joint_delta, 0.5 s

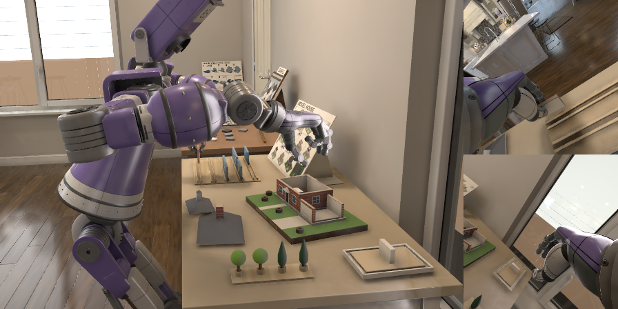R joints 115 110 -83 118 110 -38 -19, 420 -409 316, 40 14 -91, 85 31 42, 34, tips 15 22 124, 24 71 126, 6 71 126, -10 40 66. L joints 96 97 -93 125 98 -106 -152, 194 415 122, 0 0 -100, 100 -1 0, 5, tips 15 -36 124, 24 -56 125, 7 -57 125, -11 -43 56. Torso joints 464. Base. Camera 150 -1354 592, 10 96 -27, 99 -11 -2

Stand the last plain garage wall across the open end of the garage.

R500500500500500500500499t500500500i500500500r500500500 L521372558453668547799495t501496499i500501499m500502499r500501502 B500500500
